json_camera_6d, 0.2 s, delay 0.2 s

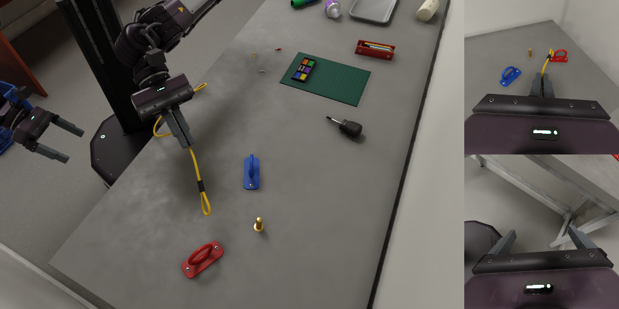R -429 -26 831, 79 46 41, 6 60 -80, 110. L -90 -27 612, 46 88 5, -85 46 -27, 3. Camera 1419, -5 -57 -82
{"right": {"position": [-0.429, -0.026, 0.831], "rotation": [0.615, -0.654, -0.441, 0.062, 0.598, -0.799], "gripper": 0.110}, "left": {"position": [-0.090, -0.027, 0.612], "rotation": [0.258, -0.086, -0.962, -0.847, 0.459, -0.268], "gripper": 0.003}}

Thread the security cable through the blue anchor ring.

{"right": {"position": [-0.429, -0.026, 0.831], "rotation": [0.615, -0.654, -0.441, 0.062, 0.597, -0.800], "gripper": 0.110}, "left": {"position": [-0.099, -0.052, 0.635], "rotation": [0.383, -0.171, -0.908, -0.665, 0.631, -0.399], "gripper": 0.000}}
